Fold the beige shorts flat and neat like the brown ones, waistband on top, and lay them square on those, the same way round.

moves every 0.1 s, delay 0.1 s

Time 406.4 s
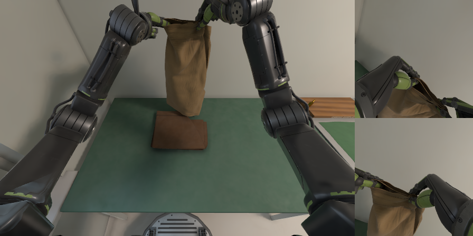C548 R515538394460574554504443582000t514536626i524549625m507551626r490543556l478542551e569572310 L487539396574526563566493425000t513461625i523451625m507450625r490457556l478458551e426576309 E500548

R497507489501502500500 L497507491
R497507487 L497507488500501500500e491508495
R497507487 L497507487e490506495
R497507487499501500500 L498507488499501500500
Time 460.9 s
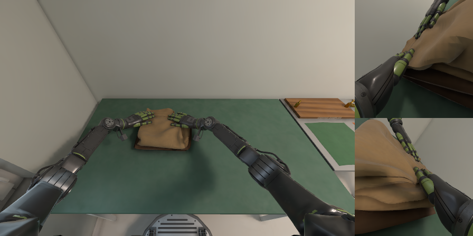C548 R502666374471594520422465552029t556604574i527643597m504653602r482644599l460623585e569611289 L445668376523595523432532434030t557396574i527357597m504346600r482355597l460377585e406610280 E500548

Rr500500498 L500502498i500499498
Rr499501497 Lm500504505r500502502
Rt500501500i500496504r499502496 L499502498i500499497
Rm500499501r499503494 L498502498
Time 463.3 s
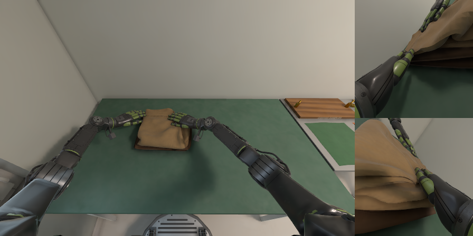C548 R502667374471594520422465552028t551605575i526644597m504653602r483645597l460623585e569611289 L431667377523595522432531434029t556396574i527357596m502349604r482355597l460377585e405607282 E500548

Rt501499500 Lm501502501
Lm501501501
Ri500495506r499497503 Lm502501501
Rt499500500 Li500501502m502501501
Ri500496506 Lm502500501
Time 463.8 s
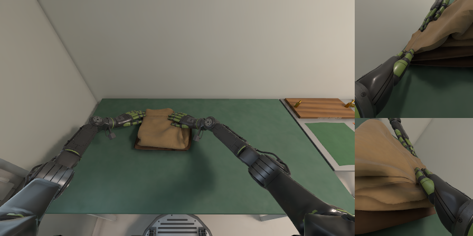C548 R502667374471594520422465553028t552605574i527643596m504653602r483645597l460623585e569611289 L431668377522595522432531434029t556396574i527356596m502348603r482355597l460377585e405607282 E500548

Rt499501500 L501496499500500500500i499501502
Rt498501500i501495505 L501490499i499502502
Rt499500500 L501484500500500501500m502500500
Rt501499500 L501477500i500500499m501499499
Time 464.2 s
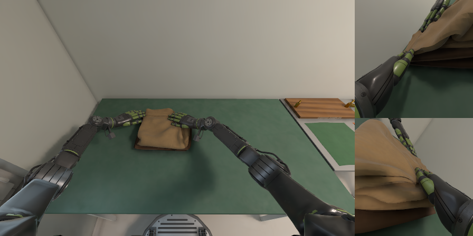C548 R502667374471594520422465552028t551606574i526644597m504653602r482645598l460623585e569611289 L431666377522595522432531434029t556396574i527357597m504348604r482355597l460377585e404607281 E500548

L501473499m500499498
Rr499498503 L502473498m499499498
L502477498
Rt500500501 L502483497500499500500
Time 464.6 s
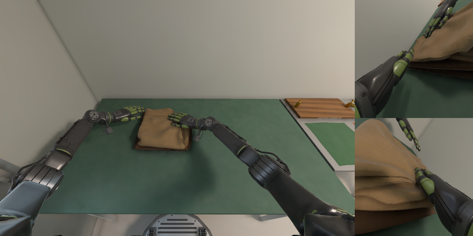C548 R502667374471594520422465553028t551605574i527643597m504653602r482645598l460623585e569611289 L431656377521595522431530434029t556396574i527357597m505347603r482355597l460377585e399604279 E500548

Rr499498502 L504490492500498500500
L507494485500497500500
L512494478500497499500
L515495471500497499500
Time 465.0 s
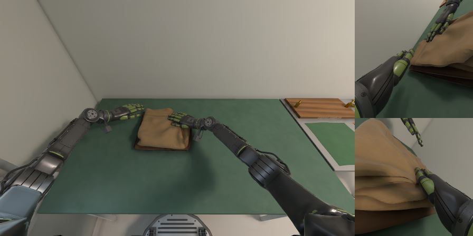C548 R502667374471594520422465553028t551605574i527643597m504653602r482645598l460623585e569611289 L433651373521595522433530432030t556396574i527357597m504347602r482355597l460377585e394604274 E500548

L516496467500497500500e481497474
Ri501496505 L517496465500497500500
L519496464500497500500
L519497465500498500500
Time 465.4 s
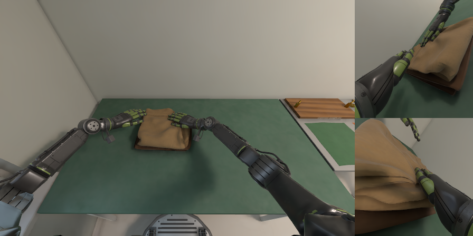C548 R502667374471594520422465553028t551605574i527644597m504653602r482645598l460623585e569611289 L439649360520595524437531429030t556396574i527357597m504347602r482355597l460377585e386603263 E500548

L516498469500498499500
Rm501499502 L513499474500497499500
L510499481500497500500
L506499489500498500500
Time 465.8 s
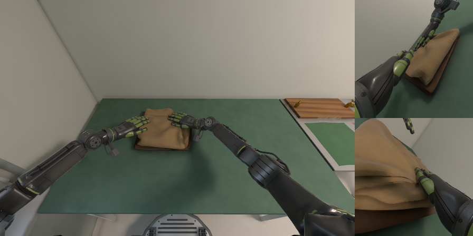C548 R502667374471594520422465553029t551605574i527644597m504654602r482645597l460623585e569611289 L446649346520595525440532427030t556396574i527357597m504347602r482355597l460377585e382603254 E500548

Ri501495504 L504505495500499500500
Rm500499501 L502514498500499500500
Rr500497502 L501523499
L500527499
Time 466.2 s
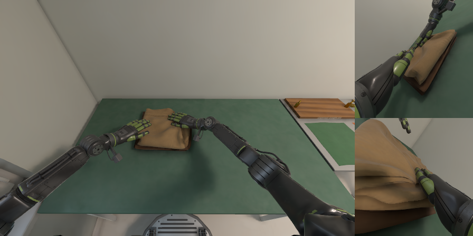C548 R502667374471594520422465553028t551605574i527643596m505654602r482645597l460623585e569611290 L448652343519595525442532425030t556396574i527357597m504347602r482355597l460377585e383605251 E500548

Ri501495505m500498502 L501525499
L501519500
L501512500
L500504500
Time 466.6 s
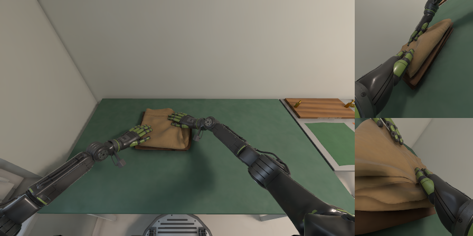C548 R502667374471594520422465553028t551605574i527643596m505654602r483644597l460623585e569611289 L448663343519595525442532425030t556396574i527357597m504347602r482355597l460377585e386608251 E500548

Rt500500499r499498503
Ri501496506
L501499499
Rt499501500m499498502
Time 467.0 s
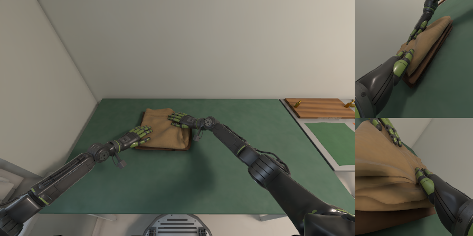C548 R502667374472594519422466553028t551605574i527644597m505654602r482645597l460623585e569611290 L448664343519595525442532425030t556396574i527357597m504347602r482355597l460377585e386608251 E500548

Rt498501501i501496504
R501505498t499500501i501497503
Rt501499501
Ri501495505
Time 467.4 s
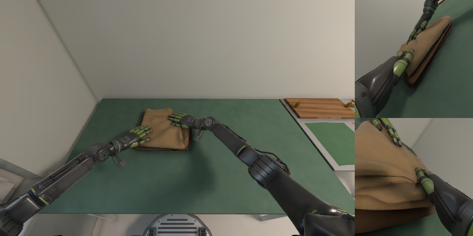C548 R502667374471594520422465552028t550606574i527644597m504654602r482645597l460623585e569611289 L448664343519595525442532425030t556396574i527357597m504347602r482355597l460377585e386608251 E500548

L501500499
Rt501499500 L501501499
L500502499
L500501499
Rt498501500 L500501499
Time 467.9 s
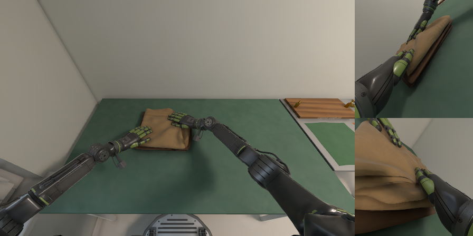C548 R502667374471594520422465553028t551605574i527643597m504653602r482645597l460623585e569611290 L448665343519595525442532425030t556396574i527357597m504347602r482355597l460377585e386609251 E500548

L500501498
L499501496
Rt500500501 L498501494
Rt501499501m500498503 L498501493
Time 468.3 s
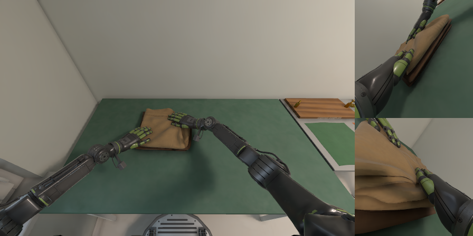C548 R502667374471594520422465553028t550606574i527643597m504653602r482645597l460623585e569611290 L447665342519595525442532425030t556396574i527357596m504347601r482355597l460377585e386608250 E500548

Rr500498503 L498501491m500500501
Rt501499500 L498500490i500500501
Rm500498502 L497500491
Rt499500500r500498502 L497500491m500502502
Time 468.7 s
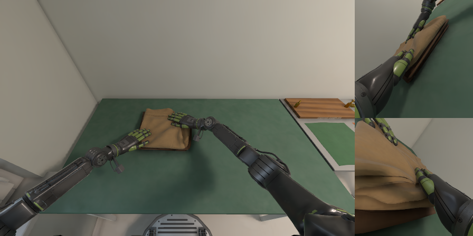C548 R502667374471594520422465553028t551605575i527643597m504654602r482645598l460623585e569611290 L446666339519595526442532425031t556396574i527356595m504345601r482355597l460377585e384607248 E500548

L497500490i500502502r500501501
Rt498501500 L497500490
L497500490i501502503
L497500490m501502502
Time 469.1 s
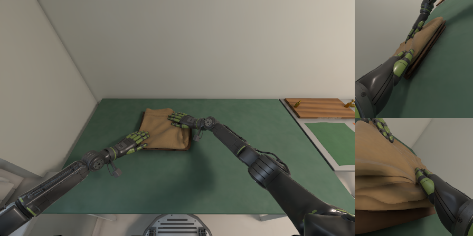C548 R502667374471594520422465553028t550605574i527643597m505653602r482645598l460623585e569611290 L444666335520595526442532425031t556396574i526355595m504346601r483355597l460377585e382606245 E500548

Rt501500500 L497501490i501503503
Ri500496505r500498502 L497500490
Rt501499500 L497500490i501503502
Ri500495505 L497500490
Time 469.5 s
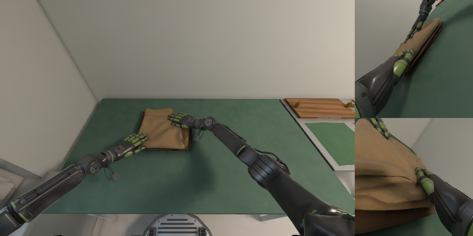C548 R502667374471594520422465553028t551605574i527644597m505653602r482645598l460623585e569611290 L443666331520595526442532425030t556396574i527356596m505347602r482355597l460377585e380604242 E500548

Rr500499502 L497501490
Rt498501501 L497501490
Rt498501501 L497501490i500502503m500502503
Rt499500501r499500500 L497501489r500502501
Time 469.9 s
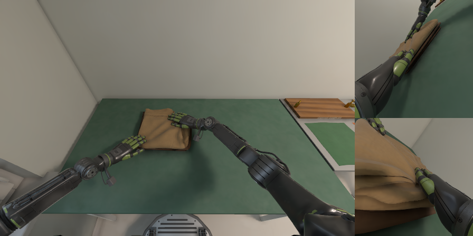C548 R502667374471594520422465553028t551605574i527643597m504654602r483645597l460623585e569611290 L441665328520595526442533425030t556396574i527357596m505346601r482355597l460377585e379602239 E500548

Rt501499500m499497502r499500499 L497501489m500504504
L497501489m500504505r500502502
Rr500500499 L497501490m500504505
Rt499500500m500498502r500500499 L498500492
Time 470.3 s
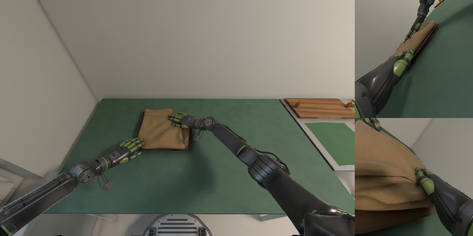C548 R502667374471594520422465553028t551605574i527643597m504653602r482645598l460623585e569611290 L440665324520595526442533425030t556396574i527357598m504346601r482355597l460377585e377600236 E500548

Rr500500498 L499500494m500504504
Rm500498503r500500498 L499500496
Rt499501500r500501496 L500500497r501499500
Rm500498502r499502495 Li501500500m500503503r500499499
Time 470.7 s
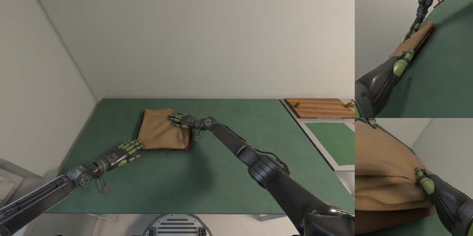C548 R502667375471594520422465553028t550605574i527643597m504653602r482645598l460623585e569611290 L439665322520595526442533425029t556396574i527358598m504347602r482356598l460377585e376598235 E500548

Rr499502494
Rt501499501i500496505m500498502r499500498 L500501499i500499499
hold
Rm500498503r500498504
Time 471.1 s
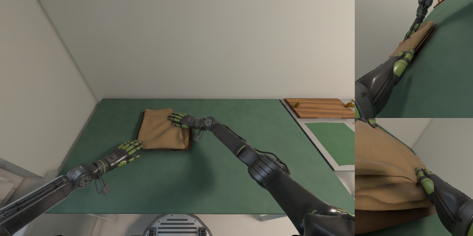C548 R502667374471594519422465553028t550606574i527644596m504653601r482647592l460623585e569611290 L439665321520595526442532425030t556396574i527357598m504346602r482355597l460377585e376598234 E500548

Rr501498505
Ri500495506r500500502
Rm500498503r501497504
hold
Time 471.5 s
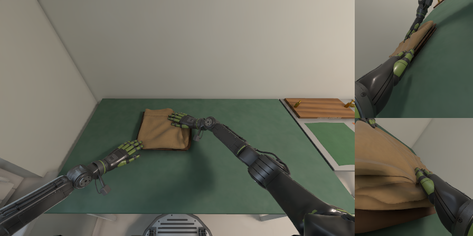C548 R502667374471594519422465553029t551605575i527644597m504654602r482646595l460623585e569611290 L439666321520595526442532425030t556396574i527357597m504346601r482355597l460377585e376598235 E500548

Ri500494505r501497504
L501501500
Ri500495504 L501502500
Rr500498503 L500502499
L500502499m501504505
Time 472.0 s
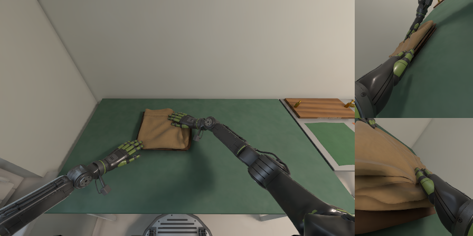C548 R502667374471594520422465553028t551605575i527643597m504653602r482645597l460623585e569611290 L439666321520595526442533425030t556396574i527356597m504346601r482355597l460377585e376598235 E500548

Rt500500499
L501502499m500505506
Ri500496505 Lm500506506
Rr500498502 L501503499
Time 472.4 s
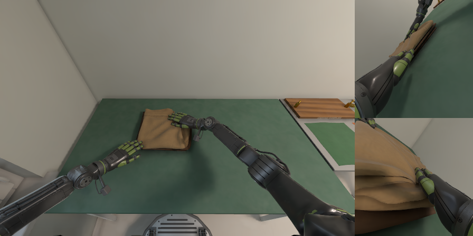C548 R502667375471594520422465553028t551605574i527643597m504653602r482645598l460623585e569611290 L439666321520594526442533425031t556396574i527356596m505345601r482355597l460377585e376598235 E500548

Rt500500501
Rm500498502 L500502499
L500503499m500506507
Rm501497501 Lm500507507
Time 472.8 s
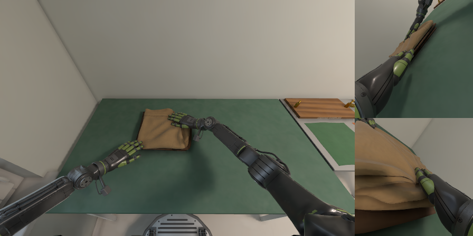C548 R502667375471594520422465553028t551605574i527643597m504653602r482645598l460623585e569611290 L439667321520594527443533425031t556396574i527356596m504346600r482355597l460377585e376598235 E500548

Li500502502
hold
Lm501507508r501500500
Rm500499503 Li499501502
L501498500500500500500m501508509
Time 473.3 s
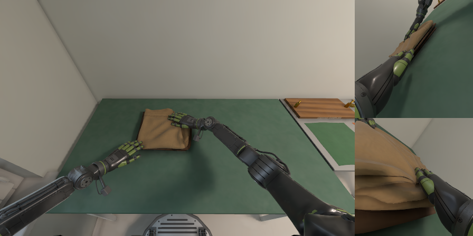C548 R502667375471594520422465553028t551605574i527643597m505652601r482645597l460623585e569611290 L439667321520594527443534425030t556396574i527356597m504346600r482355597l460377585e376598235 E500548

Rm500498503 L500495499499500501500i499502502
L499491499
L500484498i500500499m500506506
Rm499498502 L501477499m500504504
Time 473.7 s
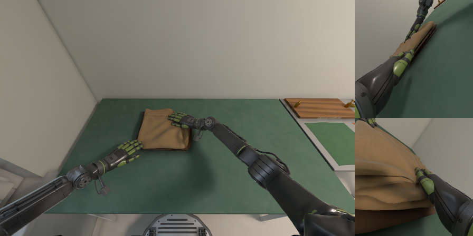C548 R502667374471594520422465553028t551605574i527643597m505653602r482645598l460623585e569611290 L439665321520594527442533425028t556396574i526358599m505349605r483355597l460377585e375597234 E500548

L502475500m500501501
Rr501498502 L502478500i500499499m500496496
L506483502500499500500m500494494
Ri501496505 L510489504500497501500
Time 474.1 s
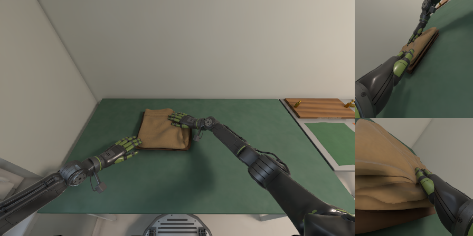C548 R502667374471594520422465553028t551605574i527643597m505653602r482645597l460623585e569611290 L439655321520595526442532425027t556396574i526357597m505352607r483355597l460377585e374594233 E500548

Rr500498502 L517492507499496500500
L524493510500496500500m499499499
L531493514500496500500
Rm499499502 L535494515500496500500
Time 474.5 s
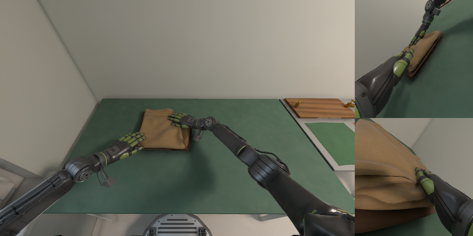C548 R502667374471594520422465553028t551605574i527644597m504653602r483645597l460623585e569611290 L446652324518595526446532422030t556396574i526356597m505347603r483355597l460377585e380604232 E500548

L535495515500496501500
L532496514500496501500
L528497512500495500500
Rm500498502 L522498509500496500500
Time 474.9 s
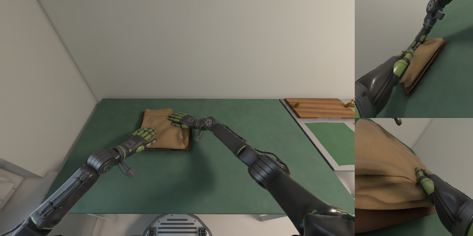C548 R502667374471594520422465553028t551605574i527644597m504654602r483645597l460623585e568611290 L460650331516595527451531419030t556396574i526356597m504347602r483355597l460377585e396619238 E500548

L513500505501497500500
Ri500495504 L505504501501498500500
L501513499500499500500
L500521499
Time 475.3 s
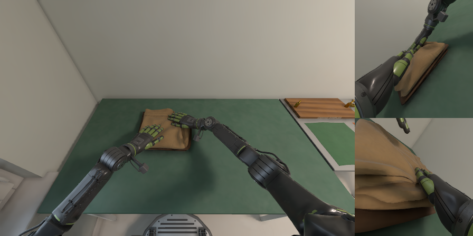C548 R502667374471594520422465552028t551605574i527643597m504653602r483645597l460623585e568611290 L466650334514595528455531416030t556396574i526356597m504347602r483355597l460377585e404625240 E500548

L500526499
L500526499
L500522499
Ri500496505 L500516499
